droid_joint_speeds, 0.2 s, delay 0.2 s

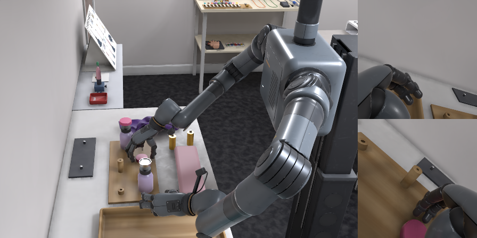R joints 16 47 -52 102 12 -49 54, 540 -178 27, 0 0 -100, 98 17 0, 59, tips 17 9 123, 27 84 124, 6 85 124, -13 40 67. L joints 54 80 -111 109 -76 -37 -134, 473 168 133, 30 -81 -50, -94 -34 0, 56, tips 17 -10 124, 27 -82 125, 6 -83 124, -13 -40 67. Torso joints 754. Base. Camera 439 1154 1002, -2 -86 -51, -100 1 2

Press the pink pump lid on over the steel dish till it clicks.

[0.00, 0.00, 0.00, 0.00, 0.00, 0.00, 0.00, 0.67, 0.000, 0.026, 0.000, -0.001, -0.030, 0.000, 0.000, -0.031, 0.000, 0.000, 0.000, 0.000, 0.00, 0.00, 0.00, 0.00, 0.00, 0.00, 0.00, 0.42, 0.000, 0.000, 0.000, 0.000, 0.000, 0.000, 0.000, 0.000, 0.000, 0.000, 0.000, 0.000, 0.000, 0.000, 0.000, 0.00]
